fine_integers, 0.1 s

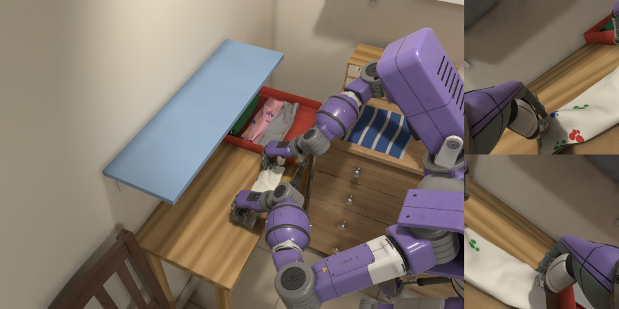R 588 -76 36, 20 1 -98, 98 4 20, 0, tips 16 44 122, 21 57 125, 3 56 125, -12 52 122. L 578 132 35, 20 1 -98, -98 -4 -20, 0, tips 17 -46 121, 22 -60 125, 4 -56 124, -12 -54 122. Base. Camera 190 826 1168, 35 -58 -73, -88 -48 -4
58818,-7586,3640,20740,21570,2195,0,1606,4375,12191,2068,5744,12519,331,5572,12510,-1236,5164,12151,57817,13244,3492,-21505,20710,-2096,0,1743,-4608,12137,2191,-5986,12526,423,-5589,12398,-1233,-5422,12190,0,0,0

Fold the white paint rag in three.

59305,-7587,2921,21122,21961,1492,24,1704,5833,11568,2061,4529,12092,398,4938,12216,-1237,5193,12151,58305,13229,2772,-21932,21110,-1458,0,1776,-5879,11526,2071,-4666,12011,440,-5230,12220,-1234,-5416,12192,-3,0,0
